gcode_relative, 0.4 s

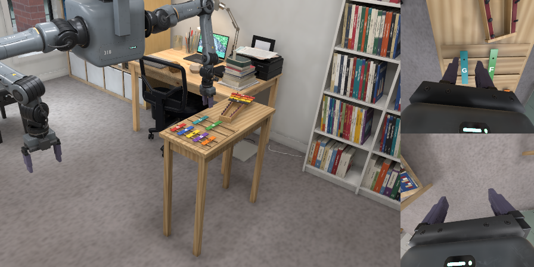R 333 -506 1055, 0 0 -100, 0 100 0, 94. L 125 566 908, 1 12 -99, 100 -8 0, 40. Base. Camera 1458 -890 1808, -60 63 -49, 70 71 6

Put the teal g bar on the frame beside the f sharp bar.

T2 G91 G1 X0.1 Y-47.5 Z-30.5 A1.2 B0.1 C10.4 S40.1
